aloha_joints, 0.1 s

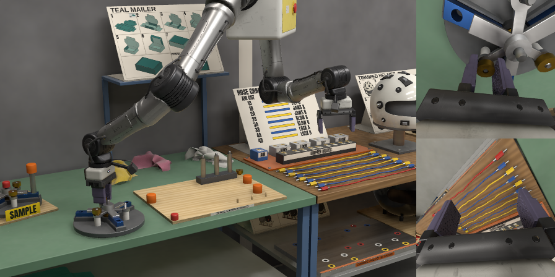R joints -3 -2 -139 106 3 -110 35, -253 0 222, -4 -4 -100, 96 26 -5, 94. L joints 15 47 -45 72 52 -60 -164, 400 444 70, 0 0 -100, -1 100 0, 26. Torso joints 603. Base. Camera -420 1914 672, 30 -92 -25, -95 -30 -2
[0.264, 0.818, -0.787, 1.252, 0.912, -1.040, -2.857, 0.28, -0.061, -0.038, -2.432, 1.857, 0.053, -1.922, 0.618, 1.00, 0.603, 0.000, 0.000, 0.000]

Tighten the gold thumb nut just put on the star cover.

[0.268, 0.823, -0.796, 1.255, 0.917, -1.040, -2.897, 0.44, -0.061, -0.038, -2.432, 1.857, 0.053, -1.921, 0.618, 1.00, 0.603, 0.000, 0.000, 0.000]
